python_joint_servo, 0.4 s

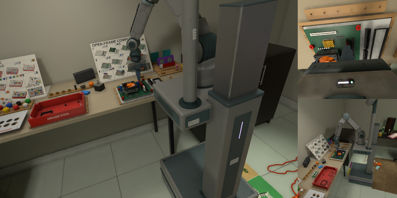R joints -8 37 27 121 -34 28 -118, 427 235 75, 0 0 -100, -3 -100 0, 0. Torso joints 538. Base. Camera -582 492 544, 81 -25 -52, -35 -93 -11
arm.servo_j([-0.138, 0.648, 0.472, 2.116, -0.586, 0.494, -2.064])
arm.gripper.move(0.000)
torso.move(0.538)
base.move(0.000, 0.000, 0.000)

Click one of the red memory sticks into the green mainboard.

arm.servo_j([-0.179, 0.685, 0.422, 2.107, -0.596, 0.456, -2.056])
